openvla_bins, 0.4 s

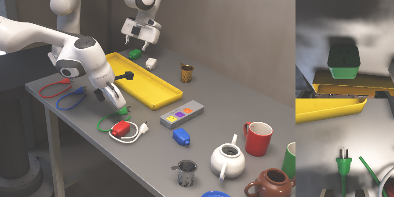R -124 11 1480, 31 71 64, 49 46 -74, 28. L -60 -262 1917, -34 94 7, 81 34 -47, 80. Camera 861, 4 -85 -53

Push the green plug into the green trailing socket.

128 143 138 128 128 128 88 128 132 130 128 128 128 255
